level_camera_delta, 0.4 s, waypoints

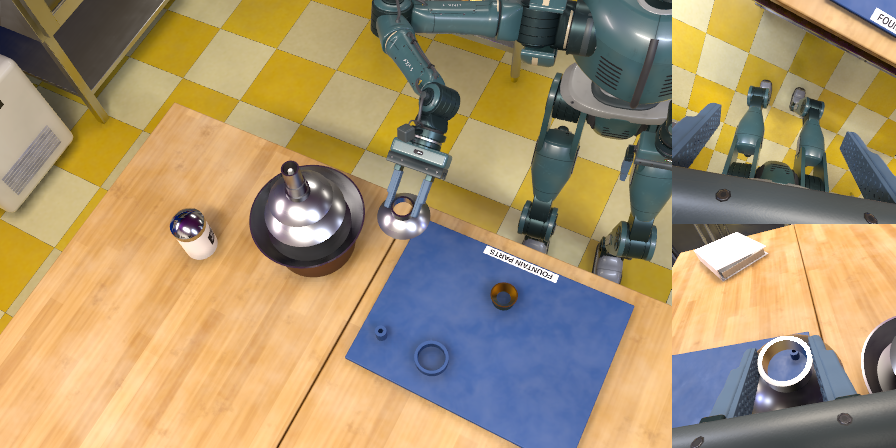R -41 1230 677, -39 50 -77, -89 0 45, 45. L 450 1291 733, 0 100 0, -95 0 30, 110. Base. Camera 1539, -12 88 46, 99 14 0

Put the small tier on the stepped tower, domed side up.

R375435552500527500490 L500500500 B500500500
